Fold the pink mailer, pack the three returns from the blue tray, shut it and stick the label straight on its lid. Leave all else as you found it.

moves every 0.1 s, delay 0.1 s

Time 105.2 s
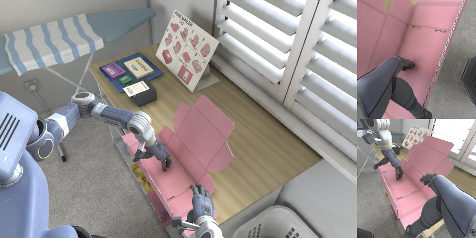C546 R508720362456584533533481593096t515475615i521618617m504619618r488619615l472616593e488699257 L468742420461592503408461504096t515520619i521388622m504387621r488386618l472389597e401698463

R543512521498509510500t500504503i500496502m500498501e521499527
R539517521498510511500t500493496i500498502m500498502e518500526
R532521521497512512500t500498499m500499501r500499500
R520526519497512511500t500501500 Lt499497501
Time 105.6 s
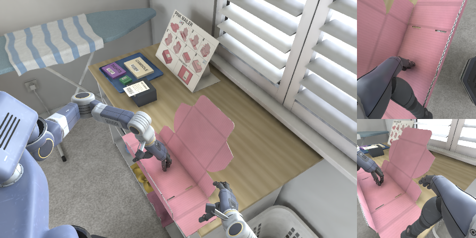C546 R526726371447577537548491587096t515475616i521615619m504616620r488616617l472613596e497699269 L468742420461592503408460504096t515521619i521388622m504387621r488386618l472389597e401698463

R506532516498509509500t500503502i500499500
R494533515499506506500t500507503i500496501m500497501 Lt499497500
R483528515500502502500t500501500i500500499m500499500e495514503
R475518507502499499500e492510494
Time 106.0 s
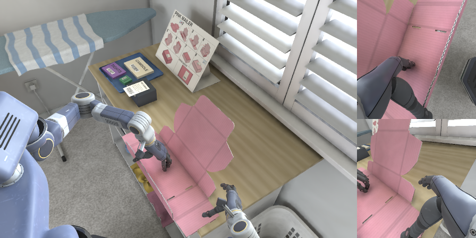C546 R527739379443571541558500581096t515480619i521612620m504614621r488616616l472613596e497705273 L468742420461592503408460505096t515519619i521388622m504387621r488386618l472389597e401698463

R471506493502498498500
R469500485502499498500m500501500 Lm499480495
R466500485503499498500i501499501
R466501489503501498500e478507476
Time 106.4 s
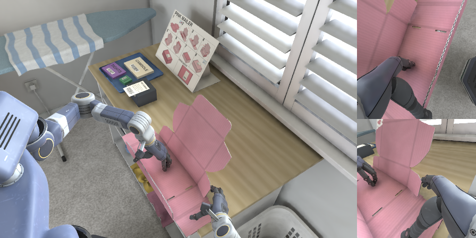C546 R514742376444571543557495582096t515479618i521616618m504615620r488616616l472613596e488709264 L468742420461592503408461505096t515518619i521388622m504387621r488386618l472389597e400698463

R469502495503505498500e480503478 Lt499500500
R475503500502510498500i501497502e484498481 Lt499501500
R481502504500515499500e492489485
R489500507500516500500t500502501i500497501m500498500r500498501l500498501e501484491
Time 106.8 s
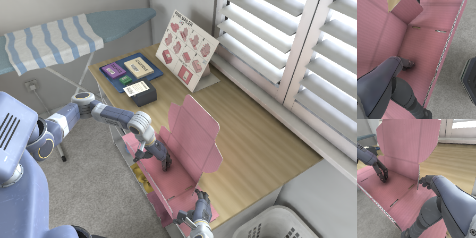C546 R502743375452571552566490574096t515479618i521616619m504615620r488616616l472613596e481708255 L468742420461592503408461505096t515519619i521388622m504387621r488386618l472389597e400698463

R497499509500513501500t500508503i500494502m500496501
R506499509500511501500t500518505i500490503m500494501r500496503l500496503
R513500508500510500500t500523505i500488504m500493502r500495503l500495504
R514500507500509500500t501512503i500494502m500497501l500496503
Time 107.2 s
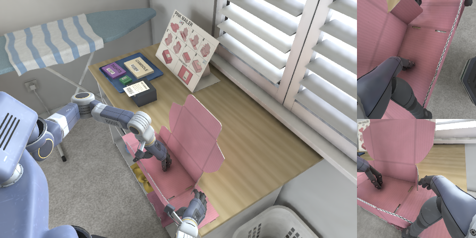C546 R502742378463570561580490560096t514491622i521607622m504610621r488613619l472610599e482708256 L468742420461592503408461505096t515519619i521388622m504388621r488386618l472389597e401698463

R513500506501507501500t501507502m500499501 Lm500480494
R508500504502504502500t501510502i500493503m500494503r500493502l500495503
R502500502502501502500t500511503r500493502
R498501501503500502500i500493503m500494502r500494501l500496503
